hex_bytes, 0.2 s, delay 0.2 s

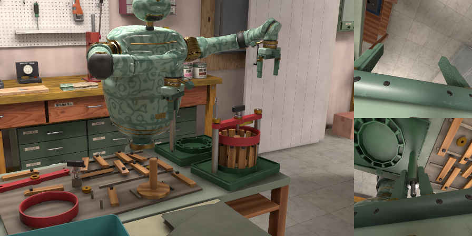R -13 389 1465, 0 100 -1, -46 -1 -89, 20. L 425 268 1784, 0 100 0, 77 0 64, 110. Base. Camera 570, 0 26 96, 100 -1 0

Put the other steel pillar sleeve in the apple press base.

80180180A800800800FFF800800800800800800000800800800
